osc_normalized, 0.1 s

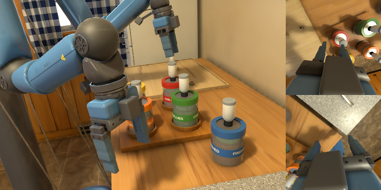R 370 -431 125, 11 -8 -99, -60 -80 0, 94. L 528 -3 213, 16 -8 -98, -44 -90 0, 45. Base. Camera 416 -826 410, -1 92 -39, 99 -4 -10

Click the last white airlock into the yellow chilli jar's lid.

[0.000, 0.000, 0.000, 0.000, 0.000, 0.000, -1.00, 0.020, 0.138, -0.024, -0.004, -0.008, 0.068, 0.04, 0.000, 0.000, 0.000]
